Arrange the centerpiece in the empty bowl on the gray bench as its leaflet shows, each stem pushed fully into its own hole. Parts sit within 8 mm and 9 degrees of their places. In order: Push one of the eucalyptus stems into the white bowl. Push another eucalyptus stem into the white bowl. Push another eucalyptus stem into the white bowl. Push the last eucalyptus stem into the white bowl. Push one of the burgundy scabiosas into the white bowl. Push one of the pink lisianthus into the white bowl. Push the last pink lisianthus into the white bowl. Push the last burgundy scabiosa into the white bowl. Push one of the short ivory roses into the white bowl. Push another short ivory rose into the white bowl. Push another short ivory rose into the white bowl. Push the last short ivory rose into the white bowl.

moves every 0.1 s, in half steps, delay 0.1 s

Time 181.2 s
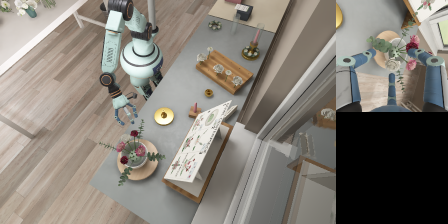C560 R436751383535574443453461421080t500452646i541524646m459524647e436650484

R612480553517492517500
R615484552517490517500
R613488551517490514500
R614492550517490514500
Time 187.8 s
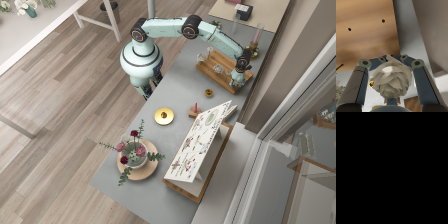C560 R596791466499600500504500400013t500485646i512507646m488507646e522697500

Rt500505499i495497498m506497498
Rt500507497i492495496m508495496
Rt500509496i489494494m511494494
hold
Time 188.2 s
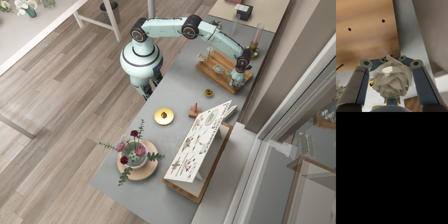C560 R596791466499600500504500400003t500490644i508504644m492505644e522697500

Ri493496496
R500500500
hold
R500498500
R500492500
R500484500
R500476500
R500470500
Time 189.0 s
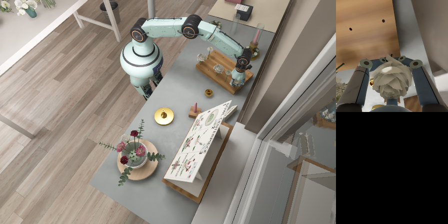C560 R596789466499600500504500400001t500490644i507504643m493504644e522696500

R500464500
R498458499
R490452490
R473452479
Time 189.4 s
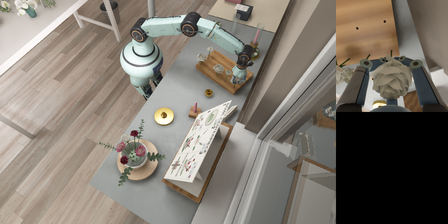C560 R596780466499600500504500400001t500490644i507504643m493504644e520691500

R455448460
R436450445
R423450433500500503500i493497497m508494494
R415452427499500504500
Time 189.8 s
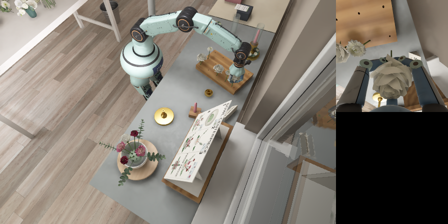C560 R584769456499600500504500400001t500490644i507504643m493504644e511679496

R413454426497500505500
R410456423494500508500
R409460425495500511500
R408462422494500513500
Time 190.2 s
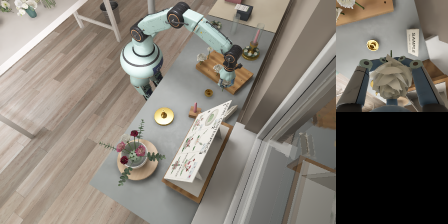C560 R565759439495600497504497400001t500490644i507504643m493504643e501671491

R406466421491500516500
R407472424490500517500
R407474424488500516500
R409478425487500518500
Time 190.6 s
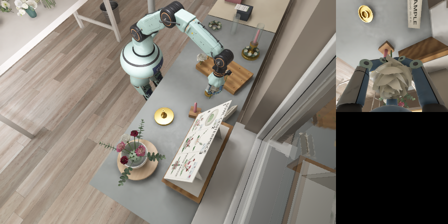C560 R544752422485598491505492400001t500490644i507504643m493504643e493667486

R407482424488500521500
R405486423487502522500
R404492424485502524500
R406496425484500526500t500507497i494497498m508495496
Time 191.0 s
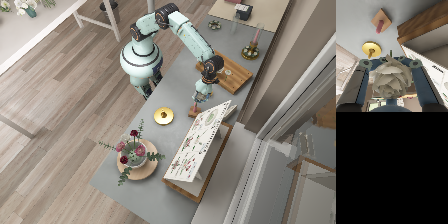C560 R525748407473595483506484401001t500490644i507504643m493504643e489667483

R404500424483500527500
R404506424481500526500
R406514425483500524500
R405520427484500526500
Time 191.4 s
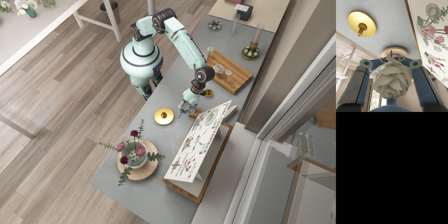C560 R503748390456586473509474404002t500490644i507504644m492504644e485670477

R405526427485500524500
R406532428485500521500
R410540431488500516500
R415546437492498511500
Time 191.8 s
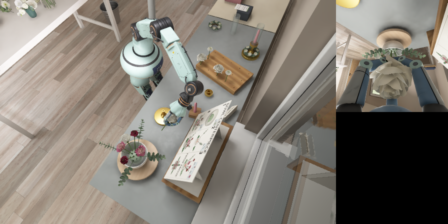C560 R479753372441573464514466407002t500490644i507504644m493504644e480678466

R423548445
R433548452
R448544463i494496497m509496495
R458538473
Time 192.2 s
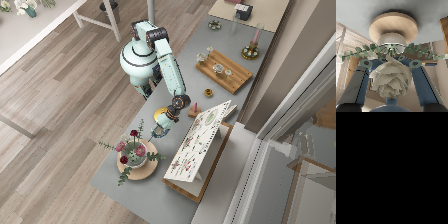C560 R465762362439570463516465408002t500490644i507504644m493504644e475684460

R471528482
R480520486
R487516491
R492510494
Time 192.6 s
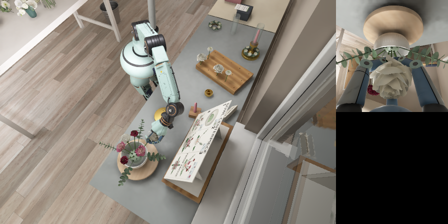C560 R457769357439570462516464408002t500490644i507504644m493504644e472690456

R493506495
R494506498
hold
hold
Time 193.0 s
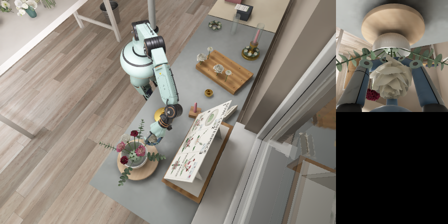C560 R456771356439570462516464408002t500490644i507504644m493504644e471691455

hold
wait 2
R492504494
R485508490
R485510490
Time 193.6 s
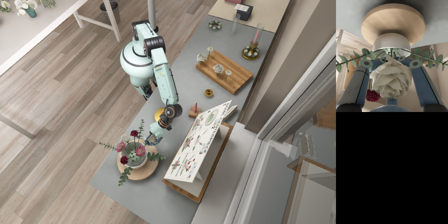C560 R455771355439570462516464408002t500490644i507504644m493504644e470692455

R487508491
R490508493
R492510494
R492510494
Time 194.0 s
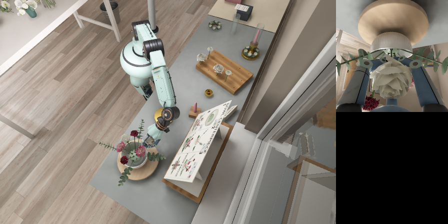C560 R452773353439570462516464408002t500490644i507504644m493504644e469693454

R492510494500500497500i493497496m508495495
R489510495
R489510495500500500500
R492510494i494497497
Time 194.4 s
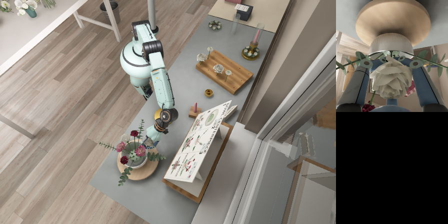C560 R450776352440570462516464408001t500490644i507504643m493504644e468696452

R492512494
R492510494
R492508494
R493506495
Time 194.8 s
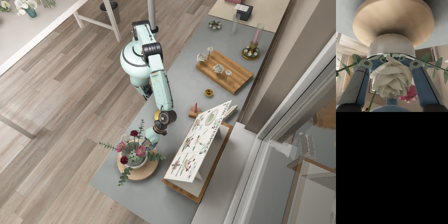C560 R448778351440570462516464408001t500490644i507504643m493504644e467697451

R495506497
R496504499
hold
hold
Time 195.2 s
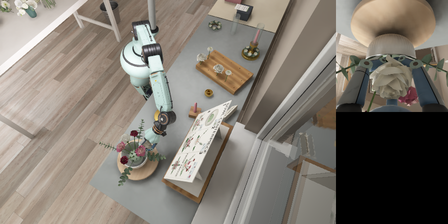C560 R448779350440570462516464408001t500490644i507504643m493504644e467698451

R498502499t500506497i496498498m506497497
R500500500t500502499i499499499m502499499
Rt500499500i501501500m499501500
Rm499500500
R498496499498500503500t500497500i502501500m498501500
R495494497497500505500t500499500i501500500m499500500
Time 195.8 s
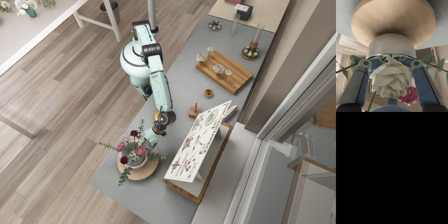C560 R447778350439569462516464408005t500488645i509505643m491505644e467698451

R495492497495500507500t500492500i508504501m492505501
R494492498495500507500t500491501i508505502
R495492497495500507500t500488501i511507502m489507502
R495492497497500508500t500493501i508505502
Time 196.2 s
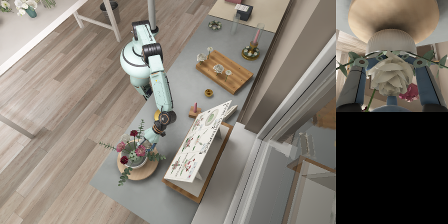C560 R446776350436565459518462410024t500478646i517510645m484509645e468698451

R497494498497500508500t500493501i508505501m491505501
R497494498495500507500t500494501i507504501m493504501
R495494497t500494501i506504501m493504501
R495494497t500494500i506503500m495503500
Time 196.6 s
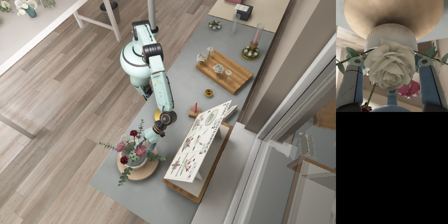C560 R445775349433561458520460410041t500471647i524514646m475514646e468698451

R494496498t500495500i505503500m495503500
R496496499t500495500i505502500m496503500
R502494501t500496500i505503500m496502500
R508492503t500495500i507504500m495503500
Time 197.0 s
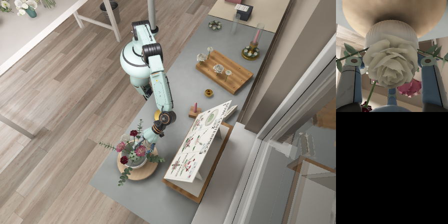C560 R444774349433561458520460410055t500464647i531517646m469518647e468698451

R511490505t500496500i507505500
R513492506t500495500i508505500m495503500
R511492508t500496500i507505500m496502500
R511494508t500494500i504503500m495503500
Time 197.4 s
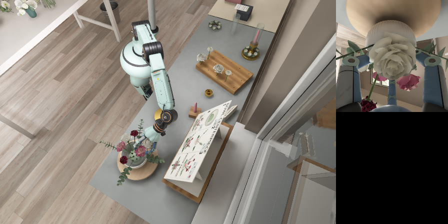C560 R447772350433561458520460410068t500459647i538522646m465520647e469696452

R511494508i501501500
R513496506t500494500i502501500m495503500
R514494508
R514492508t500495500i504502500m495503500
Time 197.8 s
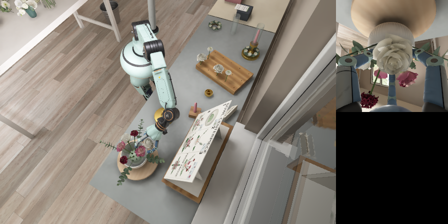C560 R450771352433561458520460410079t500452647i541524646m459524647e470694454

R516492509
R515492510
R516490512
R518488513
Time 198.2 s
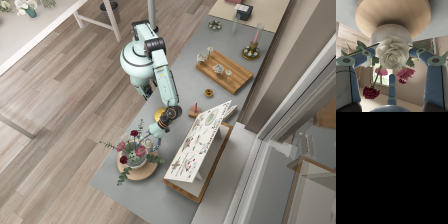C560 R453769354433561458520460410086t500449647i544526646m456526647e472692455

R521484512
R519482511
R513490506
R503496502
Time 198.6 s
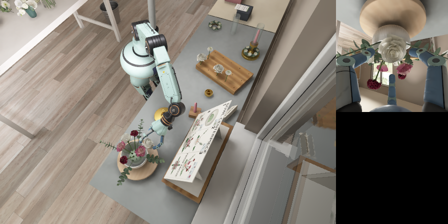C560 R457766356433561458520460411086t500449647i544526646m456526647e474690457

hold
hold
R507492505
R513486509i499500500m501500500
R520484517t500504500i495497500m505497500
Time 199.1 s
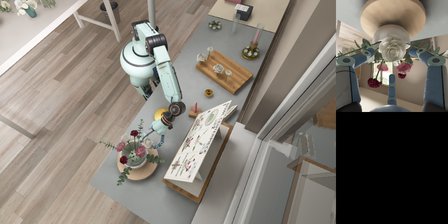C560 R458764357433561458520460410086t500449647i544526646m456526647e474688458

R523486526501502498500t500503500i498498500m502498500
R528488537501502496500t500505500i494497500m505497500
R532488548500504493500t500501500i501500500m499500500
R542488565501506488500i501500500m499500500
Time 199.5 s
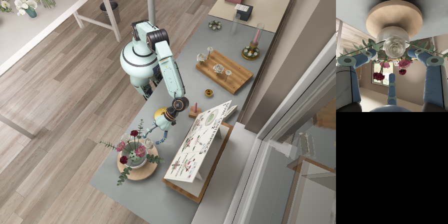C560 R462762362434562458519460410079t500452647i541524646m459524647e476683461

R551488580502506484500t500499500i502501500
R557486592503508482500
R558488598503510482500
R560490602503510482500
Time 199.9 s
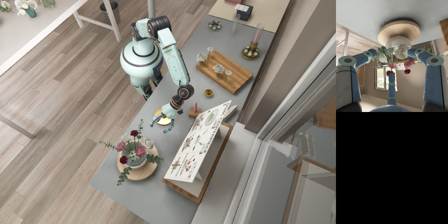C560 R475759382440570462509459409079t500452647i541524646m458523647e480668474

R560490602504510481500
R560492602505510479500
R558492601504510481500
R559494603506510482500
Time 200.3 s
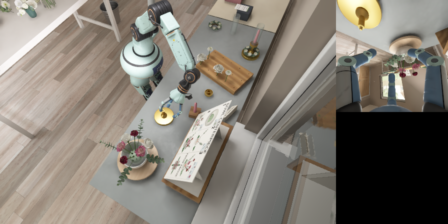C560 R488757405448579466497459409080t500452647i541524646m458523647e481658487

R561494605507512480500
R557496602507512480500
R558496605507512480500
R557498602507512480500
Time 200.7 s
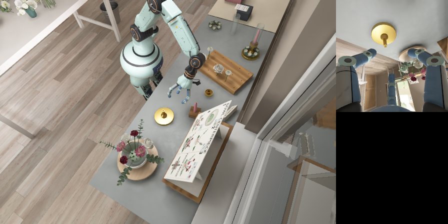C560 R499756425456585472486463408080t500452647i541524646m458523647e481652497

R559498603507512480500
R556498601507510483500
R552500599506510485500
R548500588508510486500
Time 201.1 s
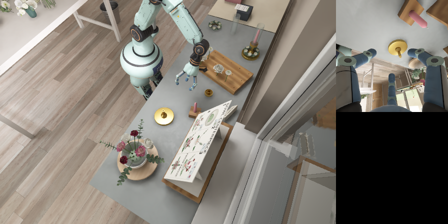C560 R512756448466591478474468409080t500452647i541524646m458523647e480647507

R538500571506508487500
R525500545504506491500
R516500526503504495500
R509500511
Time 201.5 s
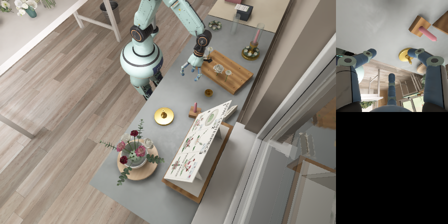C560 R520756464473595483466474410080t500452647i541524646m458523647e479644513

hold
hold
hold
B500499500
B500496500
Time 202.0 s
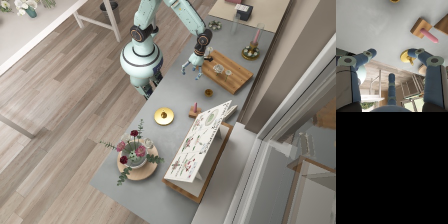C560 R521756465473595484466475410080t500452647i541524646m458523647e479645513

B500492500
B500488500
B500484500
B501480500
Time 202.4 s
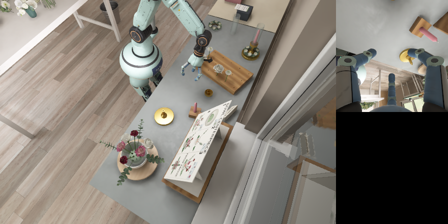C560 R519756461473595484466475410080t500452647i541524646m458523647e476645509

B501477500
B500474500
B500471500
B501468501
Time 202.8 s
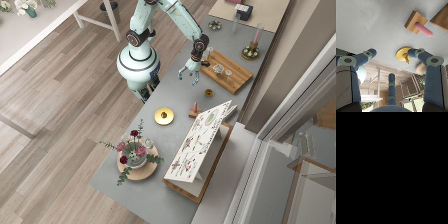C560 R515756453473595484466475410080t500452647i541524646m458523647e473644502

B501467501
B500466500
B500464500
B501462500
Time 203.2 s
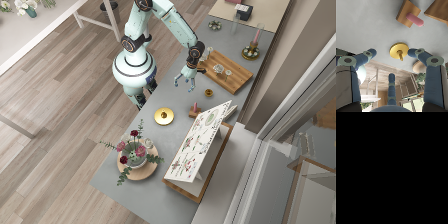C560 R507756439473595484466475410080t500452647i541524646m458523647e464645485

B501462500
B501463500
B501464501
B500464501
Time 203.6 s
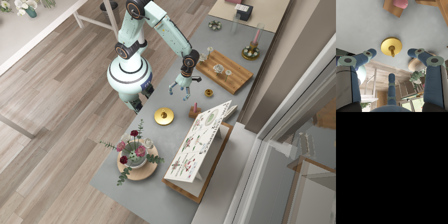C560 R499756424473595484466475409080t500452647i541524646m458523647e456645471

B500465500
B501467500
B501469500
B500472500
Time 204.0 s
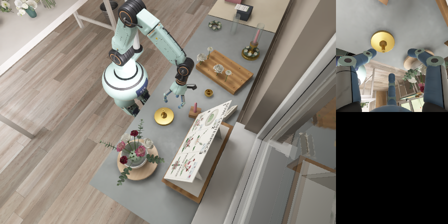C560 R493756412474595484466475409080t500452647i541524646m458523647e451645461

B500475500
B500479500
B501482500
B501486500
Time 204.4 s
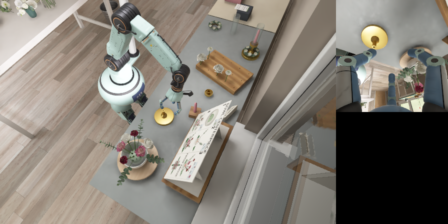C560 R487756402474595484466475409080t500452647i541524646m458523647e446645451

B500489500
B500493500
hold
hold
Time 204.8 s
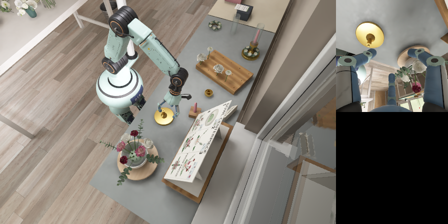C560 R485756398474595484466475409080t500452647i541524646m458523647e443645446

hold
R505494506
R510488514
R517486524
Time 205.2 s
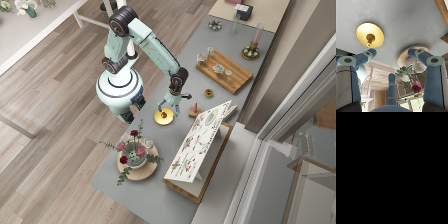C560 R486755399474595484466475409080t500452647i541524646m458523647e443644447

R525486530
R534486539
R540486551501502498500
R551484566501506496500
